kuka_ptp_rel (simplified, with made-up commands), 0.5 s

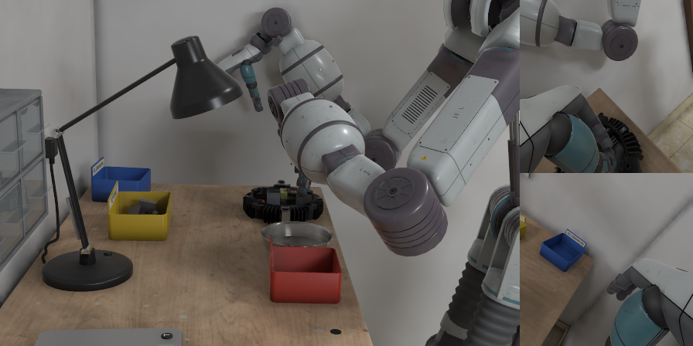R joints 33 11 11 116 16 -107 -9, 645 -321 207, 0 0 -100, 99 10 0, 119, tips 21 -14 152, 30 130 154, 6 130 155. L joints 42 37 -53 121 72 -76 -32, 433 -11 78, 0 -1 -100, 11 99 -1, 0, tips 20 -44 153, 24 -71 155, 9 -55 79. Torso joints 569. Base. Camera 396 1661 567, 8 -96 -27, -100 -9 3

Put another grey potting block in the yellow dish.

L: PTP_REL {A1 1.88, A2 0.21, A3 1.47, A4 1.34, A5 1.15, A6 -1.53, A7 3.24}
L: SET_thumb({thumb_x 0.4, thumb_y 3.6, thumb_z 1.7})
L: SET_index({index_x -0.8, index_y -4.3, index_z 2.3})
